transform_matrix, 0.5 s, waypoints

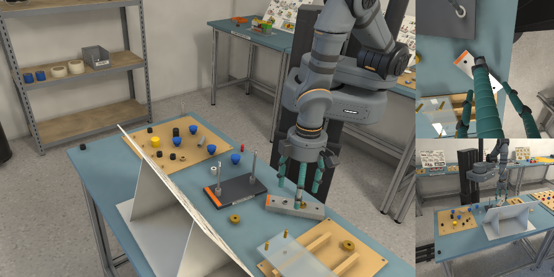R 337 13 52, 2 4 -100, -99 -12 -3, 95. Base. Camera 1089 20 678, -79 -30 -54, -37 93 2
matrix: 0.119 -0.993 0.023 0.337 -0.992 -0.118 0.038 0.013 -0.035 -0.027 -0.999 0.052; gripper: 0.095
base: 0.000 0.000 0.000

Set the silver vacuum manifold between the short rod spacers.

matrix: 0.112 -0.993 0.025 0.338 -0.993 -0.111 0.034 0.012 -0.031 -0.029 -0.999 0.013
